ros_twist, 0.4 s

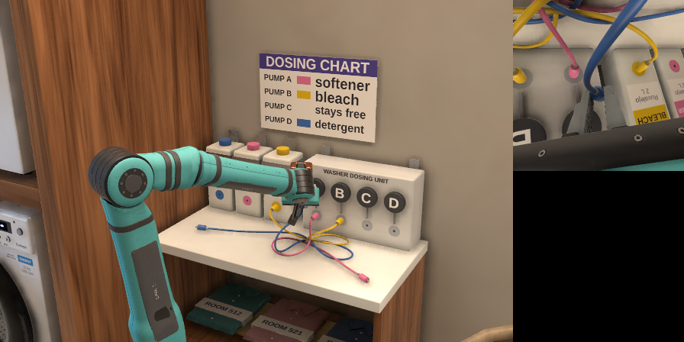R 634 -11 122, 69 42 -59, -52 85 0, 16. Camera -843 -1021 859, 74 59 -33, 62 -78 -3

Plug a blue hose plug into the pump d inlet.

twist: {linear: {x: 0.041, y: -0.272, z: -0.009}, angular: {x: -0.01, y: -0.01, z: -0.42}}
gripper: {position: 0.000}
